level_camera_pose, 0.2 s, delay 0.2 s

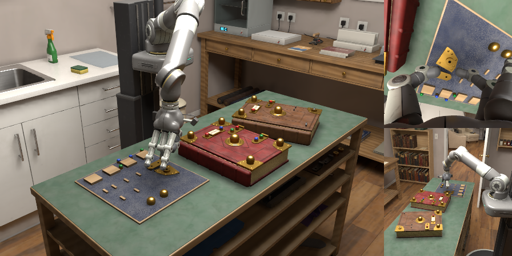R -80 672 1243, -3 100 -6, -35 -6 -93, 31, tips 0 -28 158, 30 124 157, 0 26 160, -30 119 162. Base. Camera 1616, 0 42 91, 100 0 0
R480668561497600494465494407031t500500500i500500500m500500500r500500500 B500500500

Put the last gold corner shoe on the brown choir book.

R477676559497600493461492408032i500499500r500506494
